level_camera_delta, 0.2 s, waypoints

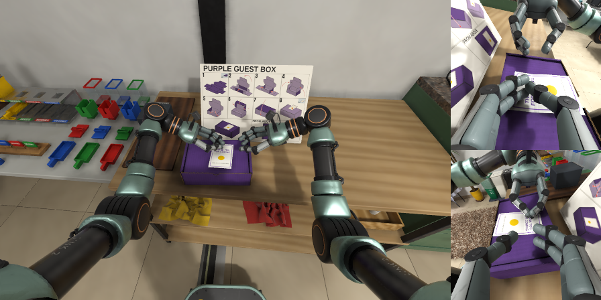R 55 487 433, -89 46 3, 10 13 99, 22, tips 0 -21 146, 12 19 147, -12 19 147. L -30 511 453, 88 45 -13, -8 -13 -99, 0, tips 0 7 144, 12 -3 146, -12 -1 144. Base. Head 1 50. Camera 1411, -1 77 64, 100 2 0

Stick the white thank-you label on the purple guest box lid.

R496518506499500500501t500499500i500501500m500500500 L502505498499501501501t500499500i500500500m500496502 B500500500
